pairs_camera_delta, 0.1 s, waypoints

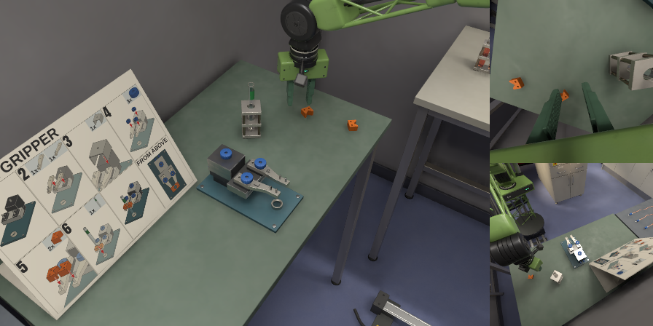R 136 -151 1174, 1 68 73, -99 9 -7, 37. Base. Camera 844, -1 -68 -73

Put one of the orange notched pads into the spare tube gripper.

position x=+28 y=-17 z=+60 rotation rx=-0.2 ry=-8.2 rz=-8.8 | base forward=+0 left=+0 turn_left=+0.0
